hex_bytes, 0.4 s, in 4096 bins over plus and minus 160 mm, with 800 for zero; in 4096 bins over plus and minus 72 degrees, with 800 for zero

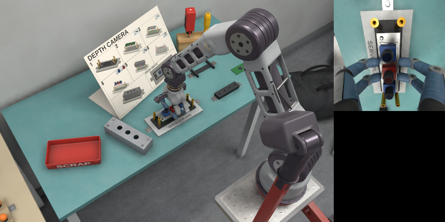R 31 1116 878, 0 100 0, -58 0 81, 35, tips 18 -26 131, 18 25 130, -18 25 130, -18 -25 130. Camera 1150, 0 79 62, 100 0 0

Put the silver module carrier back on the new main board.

7FF800800800800800B788007D980780083E80C80083E80E8007CB807
